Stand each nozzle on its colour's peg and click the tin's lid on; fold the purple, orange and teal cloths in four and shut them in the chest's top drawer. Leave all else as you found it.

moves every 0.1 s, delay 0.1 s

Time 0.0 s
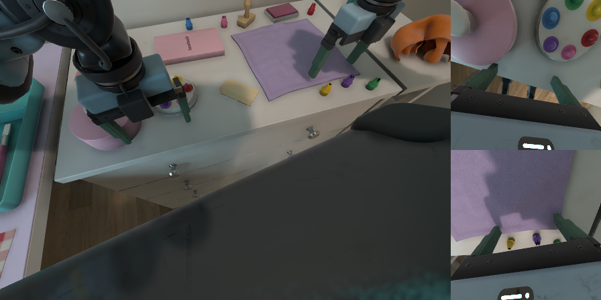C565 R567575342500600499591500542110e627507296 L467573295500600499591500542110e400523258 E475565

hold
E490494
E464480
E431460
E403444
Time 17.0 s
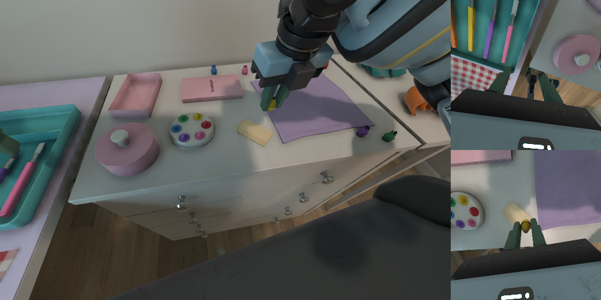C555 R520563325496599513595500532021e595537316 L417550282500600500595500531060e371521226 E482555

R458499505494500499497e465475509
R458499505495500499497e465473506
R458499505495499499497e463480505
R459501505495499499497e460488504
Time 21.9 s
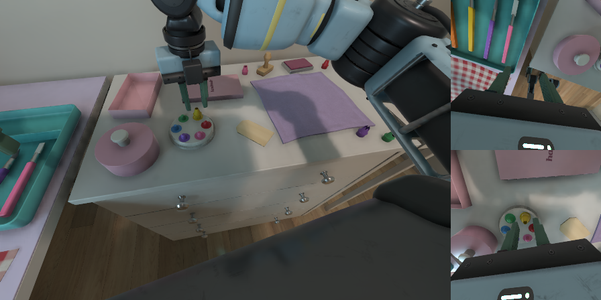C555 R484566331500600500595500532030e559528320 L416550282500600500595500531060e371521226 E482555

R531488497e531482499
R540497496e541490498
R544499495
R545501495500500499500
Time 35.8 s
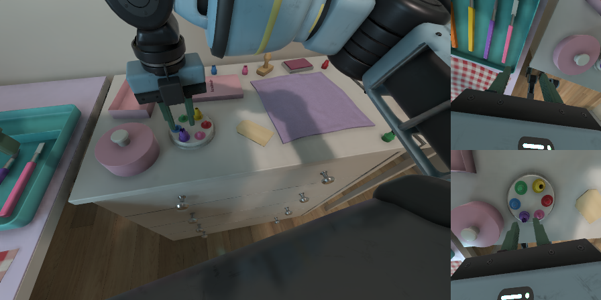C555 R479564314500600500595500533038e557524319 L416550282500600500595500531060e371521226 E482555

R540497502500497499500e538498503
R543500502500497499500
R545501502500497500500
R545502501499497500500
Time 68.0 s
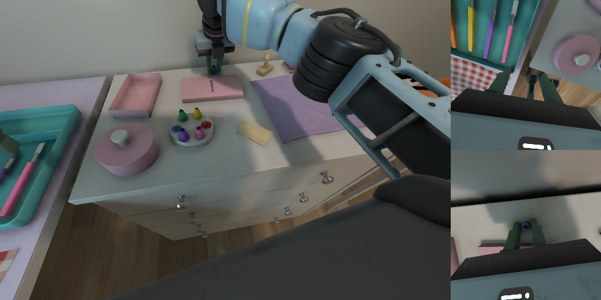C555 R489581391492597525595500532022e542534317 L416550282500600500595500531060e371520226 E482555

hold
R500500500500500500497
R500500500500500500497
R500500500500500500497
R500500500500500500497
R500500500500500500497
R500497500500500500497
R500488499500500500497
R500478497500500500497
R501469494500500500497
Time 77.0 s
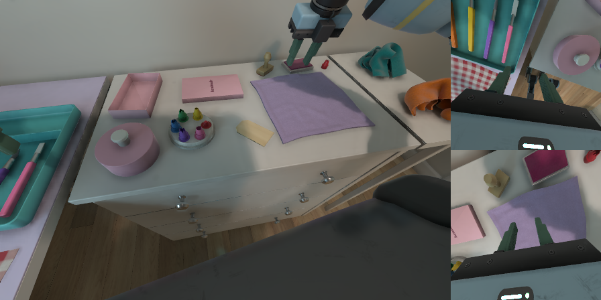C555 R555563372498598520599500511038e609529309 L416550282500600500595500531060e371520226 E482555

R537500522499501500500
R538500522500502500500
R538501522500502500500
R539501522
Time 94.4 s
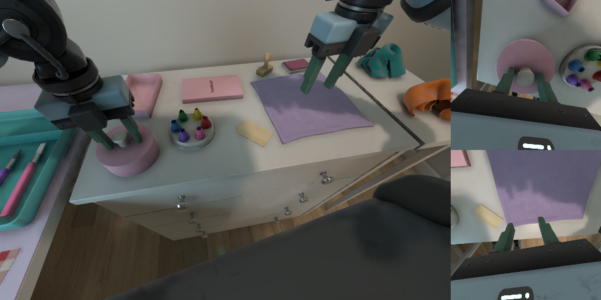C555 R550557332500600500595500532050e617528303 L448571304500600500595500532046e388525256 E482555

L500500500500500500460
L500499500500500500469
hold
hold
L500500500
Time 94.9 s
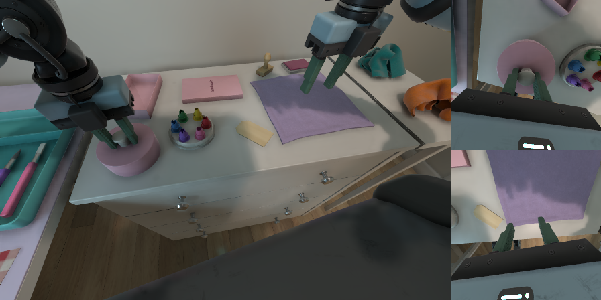C555 R550557332500600500595500532050e617528303 L448571304500600500595500532031e389525256 E482555

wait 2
L500492500
L500483500
L500473500
L501469500
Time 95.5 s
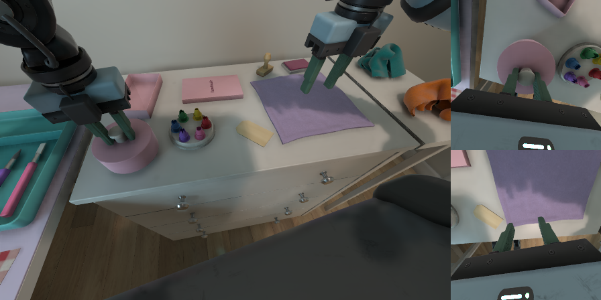C555 R550557332500600500595500532050e617528303 L447564304500600500595500532031e389522255 E482555

L505471502
L510477506
L519486511
L526495514
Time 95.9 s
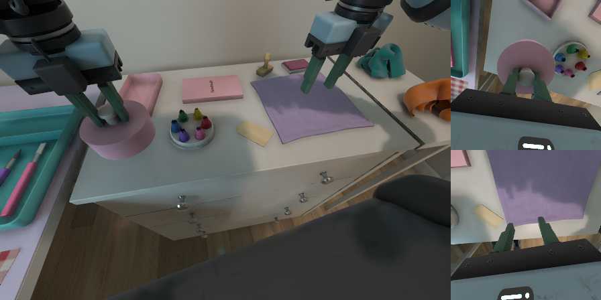C555 R550557332500600500595500532050e617528303 L452554307500600500595500532031e394517259 E482555

L530500516e526495518
L530501516e527495517
L530500516e528495516
L530500516
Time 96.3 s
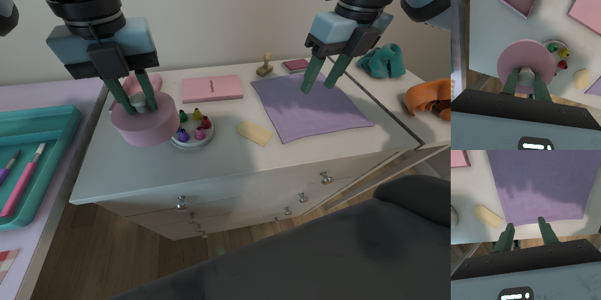C555 R550557332500600500595500532050e617527303 L465554314500600500595500532031e406515266 E482555

L531500517
L530501516
L524503513500500500500
L517505510
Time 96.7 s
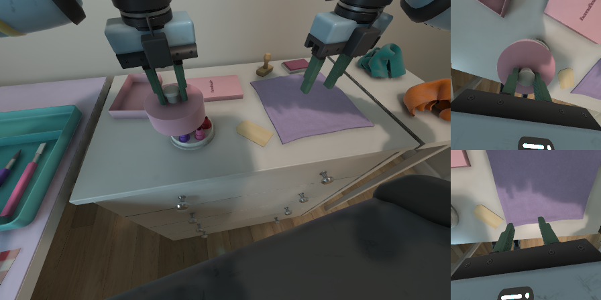C555 R550557332500600500595500532050e617528303 L477555320500600500595500532031e419515272 E482555

L510508505
L504510501
L500507500
hold
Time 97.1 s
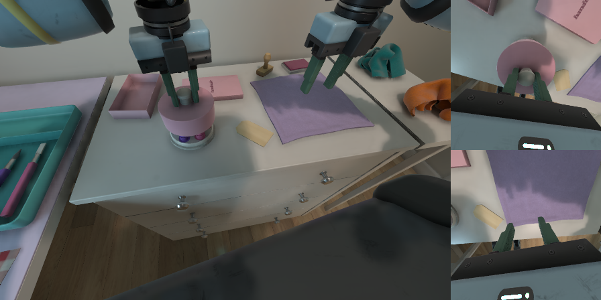C555 R550557332500600500595500532050e617528303 L479558322500600500595500532031e421517274 E482555

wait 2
L500500500
L500502500
L500505500
L499506500
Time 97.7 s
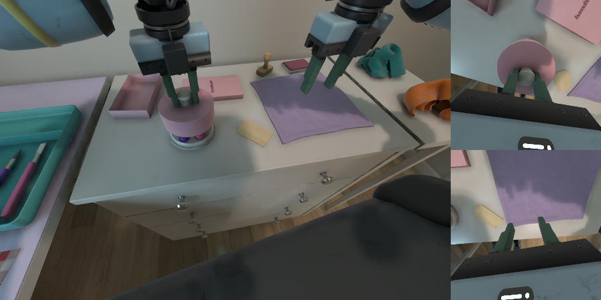C555 R550557332500600500595500532050e617528303 L479559322500600500595500532031e421518274 E482555

L499505500
L499505500
L500506500
L500506500
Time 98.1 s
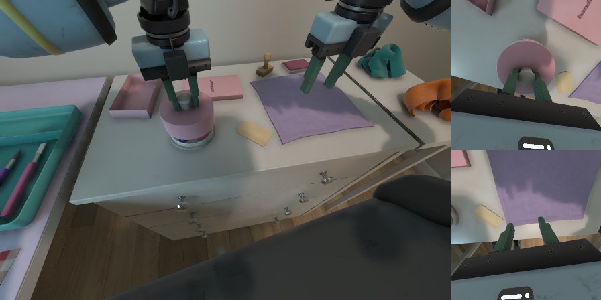C555 R550557332500600500595500532050e617528303 L479562322500600500595500532031e420519274 E482555

L500505500
L499505500500500499500
L500506500
L500506500
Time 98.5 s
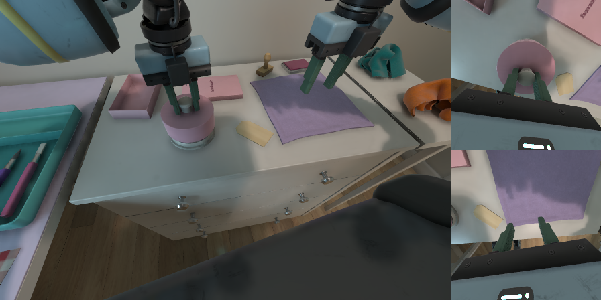C555 R550557332500600500595500532050e617528303 L479564322501600500595499532031e419520274 E482555

L500505500
L500505500
L500506500
L500506500
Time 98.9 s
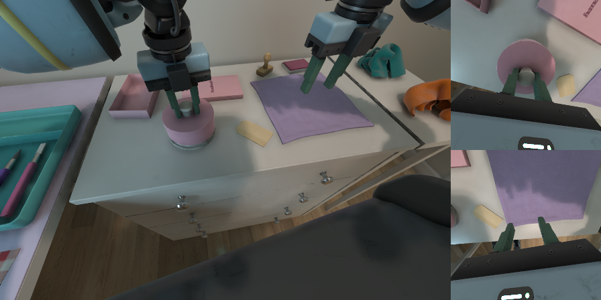C555 R550557332500600500595500532050e617528303 L479567322501600500595499532031e419522274 E482555

L500505500
L500505500
L500505500
L500500500
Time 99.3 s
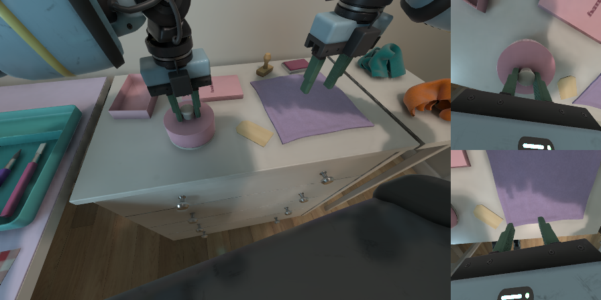C555 R550557332500600500595500532050e617528303 L479569322501600500595499532031e419523275 E482555

hold
hold
hold
hold
hold
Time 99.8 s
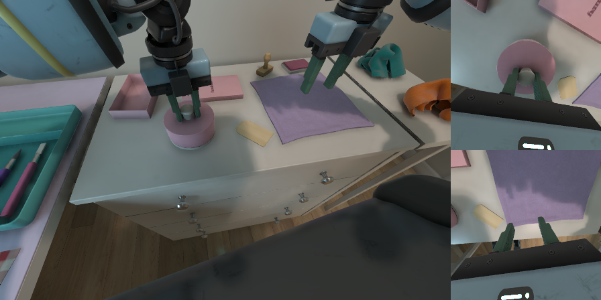C555 R550557332500600500595500532050e617528303 L479569322501600500595499532031e419523275 E482555

hold
L500503500
L500506500
L500508500
L500511500
L500512500
L500513500
hold
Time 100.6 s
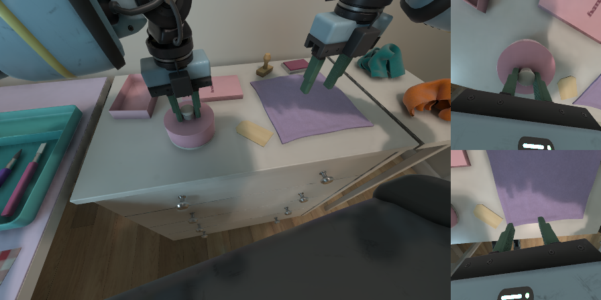C555 R550557333500600500595500532050e617528303 L479569322501600501595499532031e419523275 E482555

hold
L500514500
hold
hold
hold
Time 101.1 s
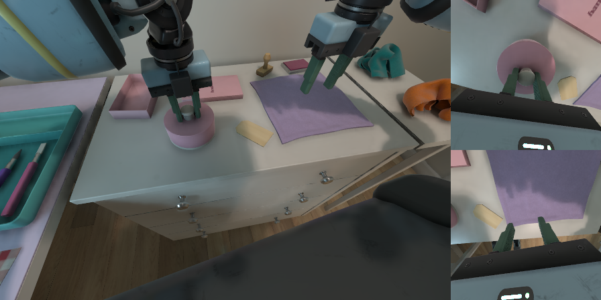C555 R550557333500600500595500532050e617528303 L479569322500600501595500532031e419523275 E482555

hold
L500509500
L500506500
L500503500
L500501500
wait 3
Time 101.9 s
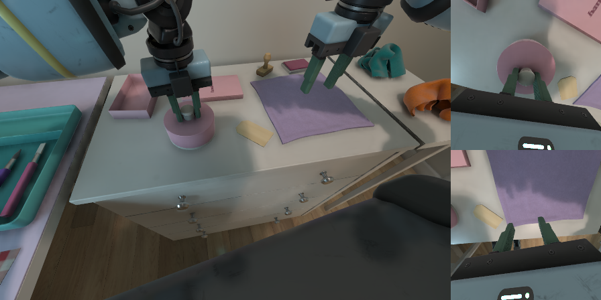C555 R550557332500600500595500532050e617528303 L479569322500600500595500532031e419523275 E482555

hold
hold
L500498500
L500496500
L500495500
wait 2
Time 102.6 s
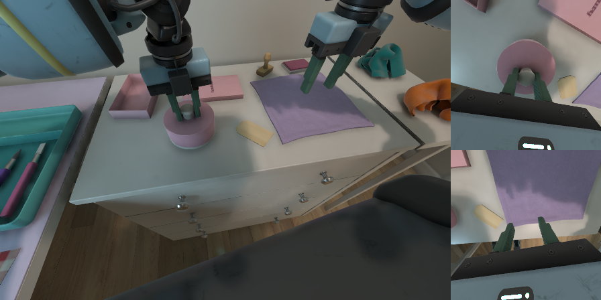C555 R550557332500600500595500532050e617528303 L479568322501600500595499532031e419522274 E482555

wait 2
L500501500
L500502500
L499502500
L499502500
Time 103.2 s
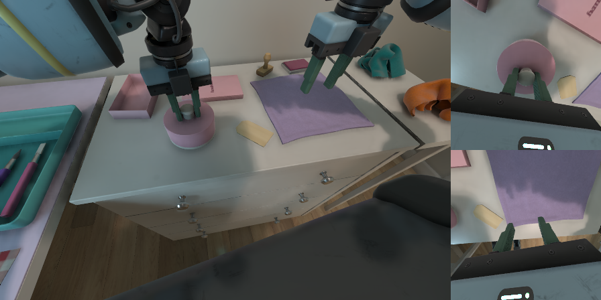C555 R550557332500600500595500532050e617528303 L479568322501600500595499532031e419523274 E482555

L500501500
hold
hold
hold
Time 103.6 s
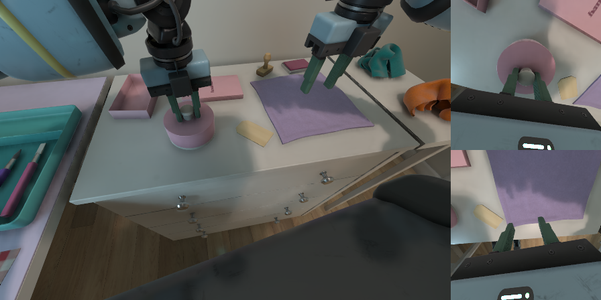C555 R550557332500600500595500532050e617528303 L479569322501600500595499532031e419523275 E482555

L500500500500500500520
hold
hold
hold
hold
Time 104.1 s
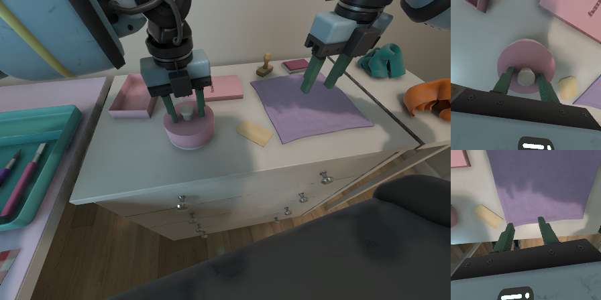C555 R550557332500600500595500532050e617528303 L479569322501600500595499532051e419523275 E482555

hold
L500490500
L500478500500500500510
L498469499
R499500500500499500510 L494467499500501500500
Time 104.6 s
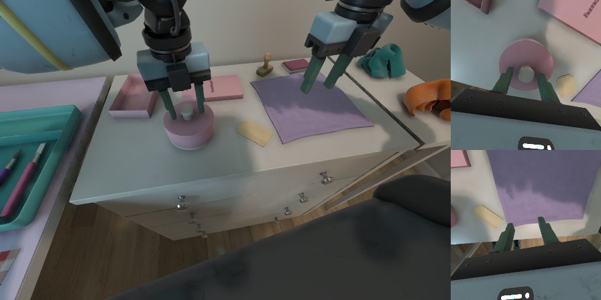C555 R550557332500600500595500532050e617528303 L479563322501600500595499532061e420519274 E482555

R494499501500496500500 L485475498500507500500
R488499503500492500500 L477488497500514500500
R482499505500487500500 L471496497500517500500
R477498506500483500500e482493511 L469499497500517500500
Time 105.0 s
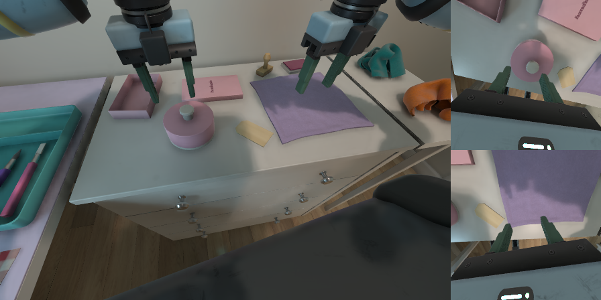C555 R547557333500600500592500540060e613527306 L472554321501600500598499518061e414517271 E482555

R476497506500482500500e481488510 L469500496500517501500
R476497506501482500500e480489510 L469500495500517501500
R476497507501482500500 L469500496500517500500e478498487
R475498507500481500500 L468501496499517500500e479494485
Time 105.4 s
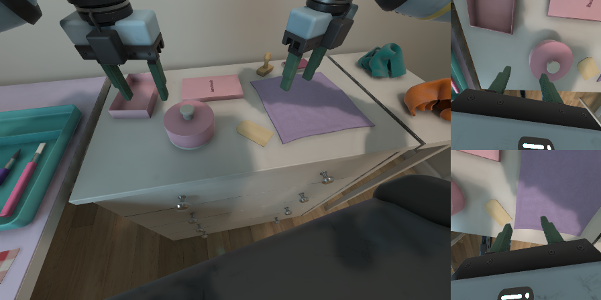C555 R536556336500600500578500563060e605523310 L458554319500600500600500493061e404518266 E482555

R475498506500481500500 L468500496499517501500e481494485
R476498506500482500500 L469499496500517500500
R476498506500482500500e478492507 L470500496500517500500
R475498507501482500500e479488505 L469500496500517500500
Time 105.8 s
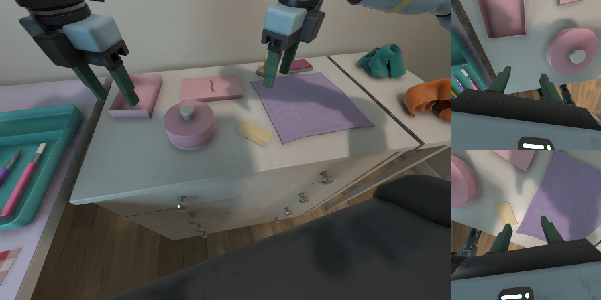C555 R527555338500600499560500580060e597522313 L446554317501600500596499471061e397517261 E482555

R476497507501482500500e478490505 L468500496500517501500
R477497506500483500500 L471500496500516501500e486513492
R482499505500487500500e486498503 L482501497500512500500e493534503
R487499504500491500500e488500503 L490500499e500543510
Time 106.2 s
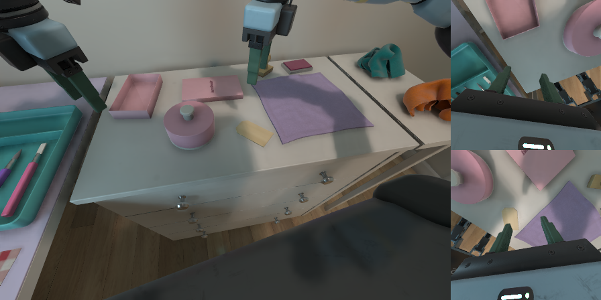C555 R515554341500600500534500594060e586519316 L432554315500600500584500445061e390525257 E482555

R490500503500492500500 L496501499e503529508
R492499502500494500500 Le503511505
hold
hold
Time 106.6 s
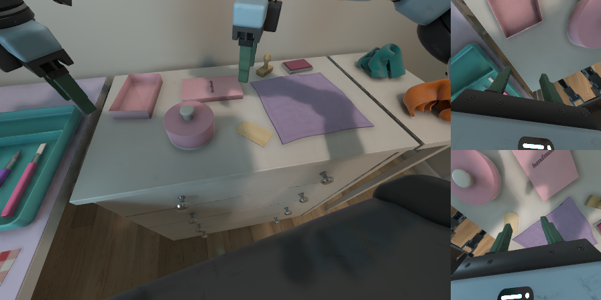C555 R512553342500600499525500597060e582518317 L431553315500600500582500443061e390532259 E482555

R500500500
hold
hold
B500497499
B500493498
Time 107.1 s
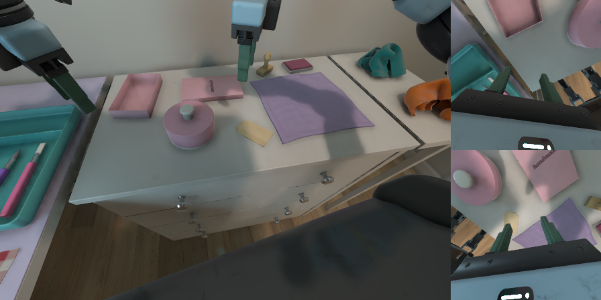C555 R511553342500600500525500597060e582518317 L431553315500600500582500443061e391532259 E482555

B501488497
B501484496
B501481496
B501478495
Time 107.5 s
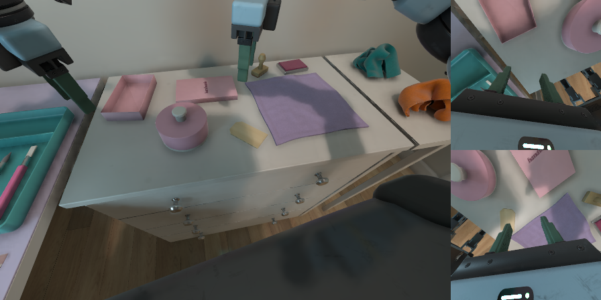C555 R512553342500600500525500597060e583518317 L431553315500600500582500443061e392532259 E482555

B501475494
B501472493
B501469492
B501467492
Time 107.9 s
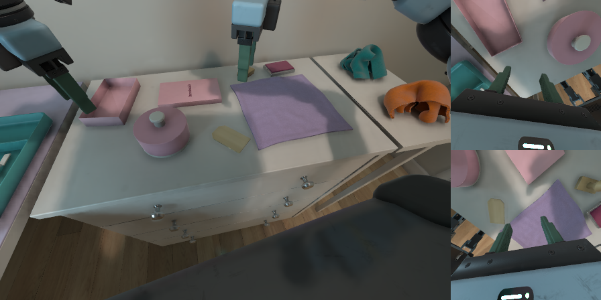C555 R512553342500600500525500597060e584518317 L431553315500600500582500443061e392532260 E482555

B501465491
B501463491
B501462491
B502462491
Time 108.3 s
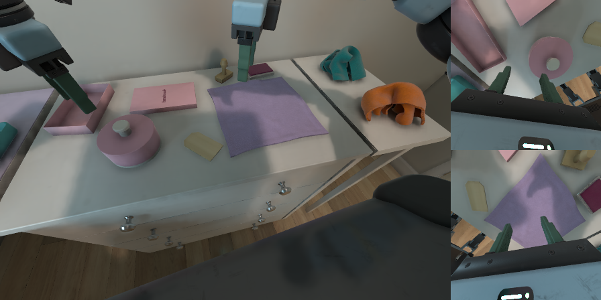C555 R511553342500600500525500597060e584518317 L431553315500600500582500443061e393532260 E482555

B502462490
B501462490
B501462491
B501463491
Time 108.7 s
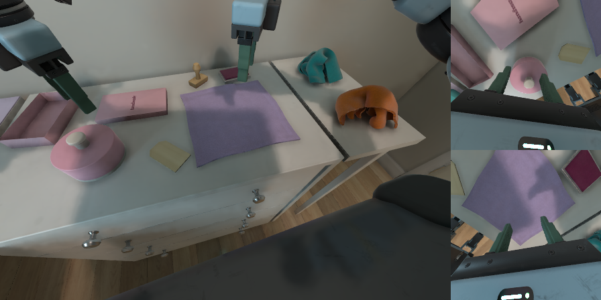C555 R512553342500600500525500597060e584518317 L431553315500600500582500443061e393532260 E482555

B501465491
B501466492
B502469493
B502471493
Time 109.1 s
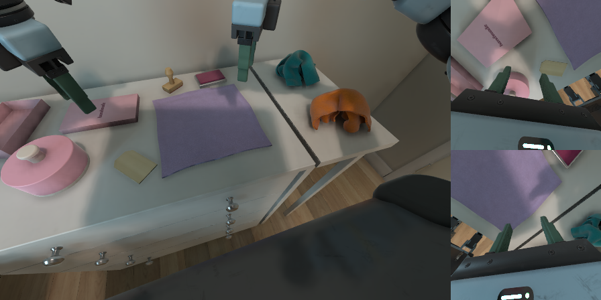C555 R511553342500600500525500597060e584518317 L431553315500600500582500443061e392532260 E482555

B501474493
B500477494
B500480495
B501484496
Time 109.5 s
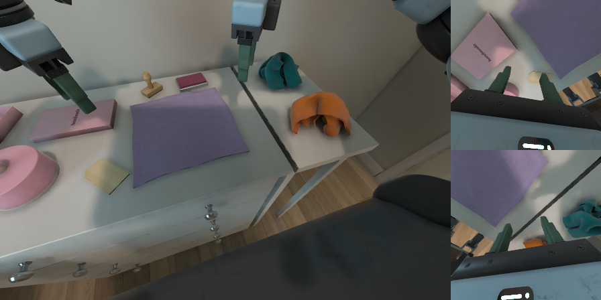C555 R511553342500600500525500597060e583518317 L431553315500600500582500443061e391532259 E482555

B501488497
R499500500500499500500 B501492498
B500496499
hold
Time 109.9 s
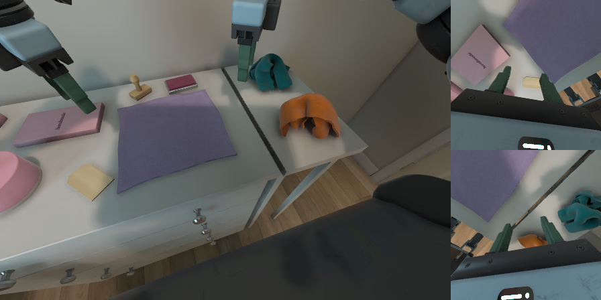C555 R511553342500600500524500597060e582518317 L431553315500600500582500443061e390532259 E482555

hold
hold
hold
hold
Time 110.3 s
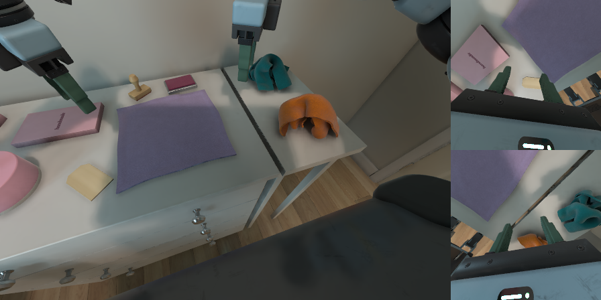C555 R512553342500600500524500597060e582518317 L431553315500600500582500443061e390532259 E482555

E507498
E523493
E539488
E542488
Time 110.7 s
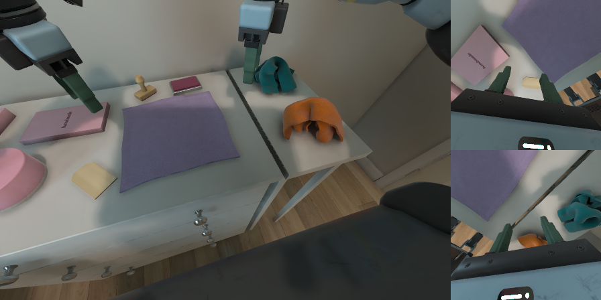C554 R520554341500600500531500595060e588519310 L437554320500600500578500437061e392533267 E486554

hold
hold
hold
hold
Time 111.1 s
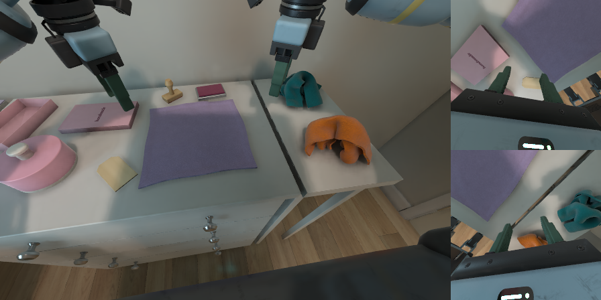C552 R530554338500600500541500591060e595519301 L446554325500600500571500430061e396533277 E492552

hold
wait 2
R497501502500498500500 L501501501500494500500e499495499
R493502504500495500500 L501501503500486500500e499488498
R490504507500493500500 L501502505500479500500e497481495
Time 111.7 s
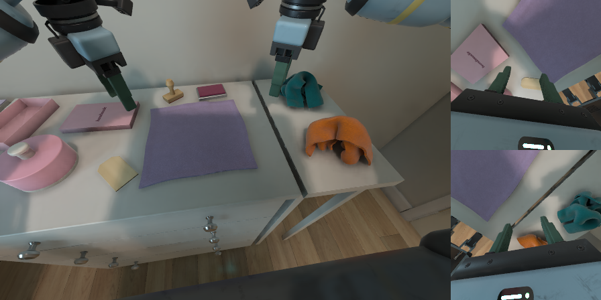C552 R529555339500600499538501593060e594519301 L446554326500600500578500437061e396531277 E492552

R488504509500492500500 L501503505500475500500e497476495
R487505509500491500500 L501504505500473500500e499477494
R486504509501491500500 L502503506501472500500e502485498
R487505509501491500500 L502503506500471500500e503494500
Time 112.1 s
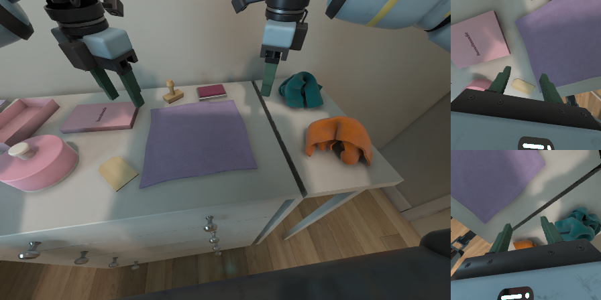C552 R523557343500600500525500597060e588520304 L447556328500600500596500472061e396522275 E492552

R487504509500491500500 L502503506500472500500e504498502
R487504510500491500500 L502503506500472500500e505498503
R486504509501491500500 L502503506501472500500e504497502
R487506509500490500500 L502504505500472500500
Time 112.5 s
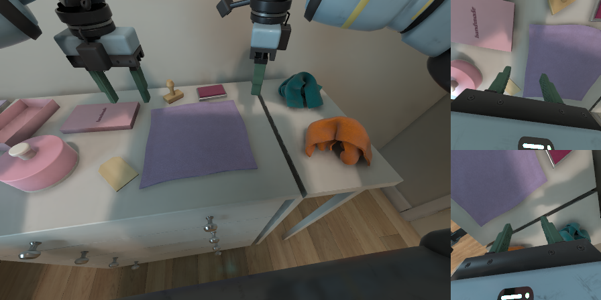C552 R517559346500600500512500599060e581521305 L448558331500600500599500515061e398521276 E492552

R487504509500490500500 L502503505500472500500
R487504509500491500500 L502504506500473500500
R487505508501491500500 L502504506500472500500
R488507508501491500500 L502504506500472500500
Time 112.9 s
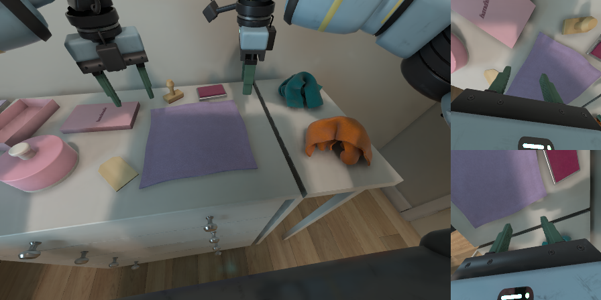C552 R512561350500600500497500600060e574522307 L448559333500600500584500554061e400521277 E492552

R490509507500492500500 L502503506501472500500
R490510507500494501500 L502503505501472500500
R491510506500496501500 L501503505500472500500
R492512505500497500500 L501505506500472500500
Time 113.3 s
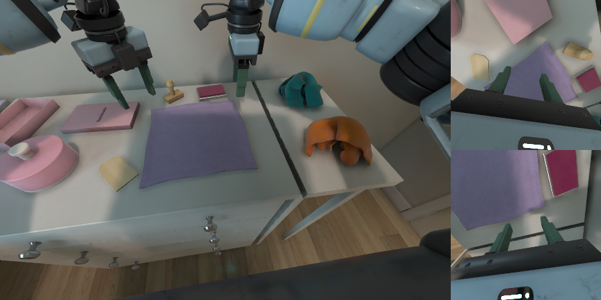C552 R507565353500600500488500599060e569524308 L449561336500600500555500584061e401522278 E492552

R493514504501498500500 L502507507500472500500e504499501
R493515504501498500500 L502511508500474500500e505499502
R494514503500497500500 L502514509500475500500
R494514503 L501521511501477500500
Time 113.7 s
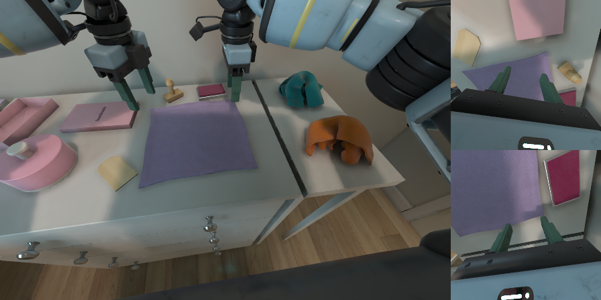C552 R504570354500600500484500599060e565527308 L450564339500600499518501598061e404521279 E492552

R495516503500498500500 L500526512501478500500
R495515503500498500500 L500526512500480500500
R496512503500498500500e495501500 L501522511500483500500
R497509502e496501500 L501517508500488500500
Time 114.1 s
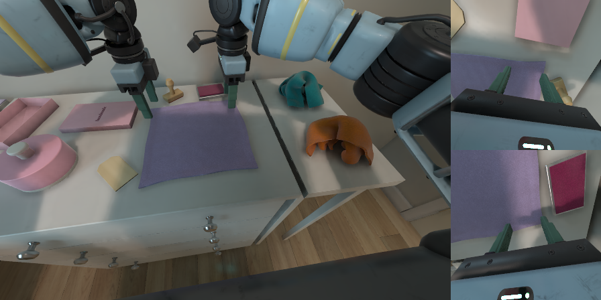C552 R502577356500600499481501598060e563530308 L450575344500600500488500599061e406526281 E492552

R498505501 L500512505500492500500
R499504500 L499506502501496500500
L500501501501498500500
hold
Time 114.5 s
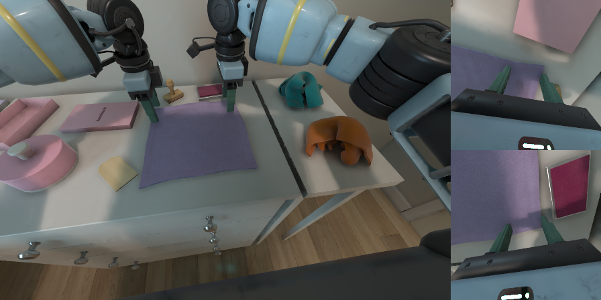C552 R502579356500600500481500598060e563531308 L450578345500600500480500598061e407528282 E492552

hold
R500502500500499500500 L501502499
R500504499 L502504498
R500506498 L502505497
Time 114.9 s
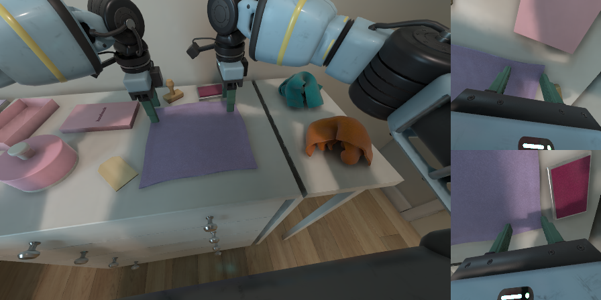C552 R502579356500600500480500598060e563531309 L451579345500600500480500598061e407528282 E492552

R501506498 L501505498500501500500
R501505498501500500500 L501504498
R501504498 L501503498
R500502499 L501502499
